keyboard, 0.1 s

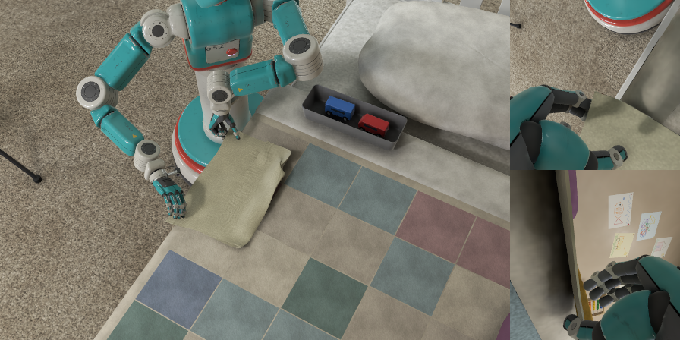R -240 1300 703, 12 61 -78, 66 -64 -39, 23, tips 10 14 82, 14 47 83, 3 46 83, -8 47 80, -18 47 72. L -116 1297 917, 46 75 -47, 67 -64 -38, 25, tips 10 -13 82, 16 -47 83, 4 -48 83, -6 -26 44, -14 -26 39. Camera 1308, -4 85 53, 100 5 0

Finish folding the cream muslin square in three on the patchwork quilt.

R> a1 r1 x8 thumb 0 2 0 index 0 -2 0 middle 0 -2 0 ring 0 -2 0 little 0 -2 0 L> a1 r2 x8 thumb 0 -1 0 index 0 2 0 middle 0 2 0
